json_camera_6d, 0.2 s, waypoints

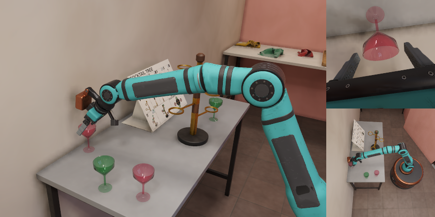R -323 77 1215, -59 63 51, -35 38 -86, 100. Camera 707, 4 -91 -42
{"arm": {"position": [-0.323, 0.077, 1.215], "rotation": [0.732, 0.681, 0.006, -0.346, 0.379, -0.858], "gripper": 0.100}}

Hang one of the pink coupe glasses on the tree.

{"arm": {"position": [-0.326, 0.080, 1.217], "rotation": [0.731, 0.682, 0.007, -0.346, 0.380, -0.858], "gripper": 0.100}}
